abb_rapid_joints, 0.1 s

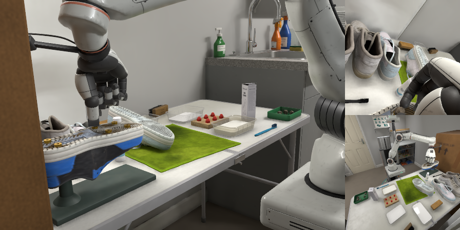R joints -56 23 82 -70 101 74, 501 402 858, 2 -3 -100, 75 -67 4, 2, tips 24 48 155, 26 81 156, 9 62 98, -14 58 87, -31 57 78. Torso joints 282. Base. Camera -164 844 1072, 66 -71 -24, -73 -68 -3
MoveAbsJ [-56.2,22.6,82.5,-69.9,100.7,74.3], vmax, fine, tool0;
g_MoveTo 2.2;
Set_thumb [24.2,48.1,154.7];
Set_index [25.9,81.5,156.3];
Set_middle [9.2,61.9,97.8];
Set_ring [-14.1,58.1,86.8];
Set_little [-30.6,57.1,78.5];
Set_torso [282.1];
Set_base [0.0,0.0,0.0];

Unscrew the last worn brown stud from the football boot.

MoveAbsJ [-54.9,13.7,94.7,-63.6,78.0,67.9], vmax, fine, tool0;
g_MoveTo 0.0;
Set_thumb [24.7,51.4,153.4];
Set_index [26.2,77.9,154.8];
Set_middle [9.2,61.8,98.3];
Set_ring [-14.3,58.1,87.1];
Set_little [-29.8,56.9,78.8];
Set_base [0.0,0.1,0.0];
